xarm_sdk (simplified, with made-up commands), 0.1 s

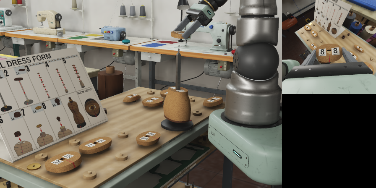R 114 -368 332, 72 0 -70, 1 -100 1, 84. Base. Camera 580 881 492, -24 -93 -27, -97 25 -1
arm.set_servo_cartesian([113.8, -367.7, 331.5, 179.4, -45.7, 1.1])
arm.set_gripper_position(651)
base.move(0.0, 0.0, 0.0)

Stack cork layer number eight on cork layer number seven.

arm.set_servo_cartesian([126.0, -333.2, 322.8, 180.0, -45.2, 7.1])
arm.set_gripper_position(591)
